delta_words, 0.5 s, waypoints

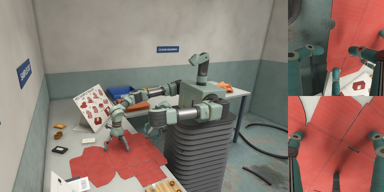R -163 686 972, 0 100 -1, 88 1 47, 142, tips 0 -82 147, 72 42 146, -71 42 146. L 41 660 1050, -43 90 -5, -36 -22 -91, 60, tips 0 38 140, 33 -19 139, -33 -19 139. Base. Camera 701, 0 33 94, 100 -2 0

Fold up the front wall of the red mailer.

R right 2 down 18 away 1 tipaway 1 close 8t500500500i496496502m501495501 L left 3 down 6 near 1 tipaway 0t500499500i500500500m500500500 B500500500
